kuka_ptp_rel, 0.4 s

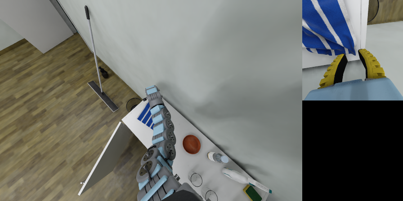R joints -16 7 23 14 35 -25 54, 636 -213 867, 18 -16 -97, 86 50 8, 36. Torso joints 487. Base. Head -25 69. Camera 271 -24 1810, 33 -15 -93, -42 -91 0

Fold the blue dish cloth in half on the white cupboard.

PTP_REL {A1 -2.25, A2 -5.11, A3 5.75, A4 5.09, A5 15.14, A6 -2.17, A7 14.21}
GRIP(39.2)
SET_base({forward 0.3, left 0.0, turn_left -0.01})
